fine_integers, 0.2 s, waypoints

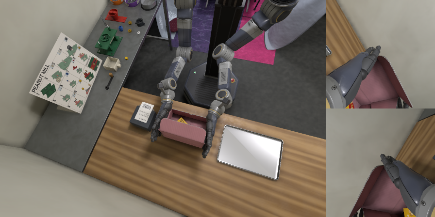R 719 -86 219, 61 79 8, 78 -59 -22, 29, tips 56 104 74, 26 143 97, 4 154 102, -18 145 97, -40 123 86. L 715 11 219, 62 -78 8, -77 -60 21, 30, tips 55 -104 74, 26 -143 96, 4 -154 102, -18 -145 97, -39 -123 84. Base. Camera 886 52 1008, -30 -25 -92, -33 93 -14
71928,-8636,21901,-16213,-5827,-15759,2930,5560,10409,7389,2636,14314,9723,435,15365,10203,-1767,14487,9738,-4046,12262,8564,71470,1104,21901,16241,-5792,15908,2958,5523,-10385,7413,2636,-14318,9638,408,-15367,10192,-1788,-14496,9727,-3914,-12282,8402,0,0,0

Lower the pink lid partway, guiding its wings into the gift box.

70982,-7898,21589,-16001,-5516,-16040,2932,5561,10473,7417,2629,14317,9718,438,15363,10206,-1772,14492,9731,-4190,11742,9126,70530,339,21641,16000,-5488,16211,2966,5521,-10387,7413,2629,-14319,9635,393,-15311,10235,-1771,-14436,9778,-4059,-12283,8265,1,-11,2
